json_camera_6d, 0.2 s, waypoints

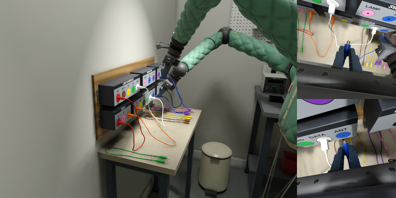R 72 -26 1377, -56 70 45, 36 -28 89, 14. L 80 -119 1135, -36 84 41, 36 -28 89, 14. Base. Camera 1321, 1 -95 -30
{"right": {"position": [0.072, -0.026, 1.377], "rotation": [-0.747, -0.657, 0.100, 0.365, -0.279, 0.888], "gripper": 0.014}, "left": {"position": [0.080, -0.119, 1.135], "rotation": [-0.861, -0.464, 0.209, 0.364, -0.275, 0.890], "gripper": 0.014}, "base": [0.000, 0.000, 0.000]}

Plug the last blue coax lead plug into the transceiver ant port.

{"right": {"position": [0.060, -0.027, 1.381], "rotation": [-0.746, -0.658, 0.099, 0.364, -0.279, 0.888], "gripper": 0.000}, "left": {"position": [0.080, -0.119, 1.135], "rotation": [-0.861, -0.464, 0.209, 0.364, -0.275, 0.890], "gripper": 0.000}, "base": [0.000, 0.000, 0.000]}
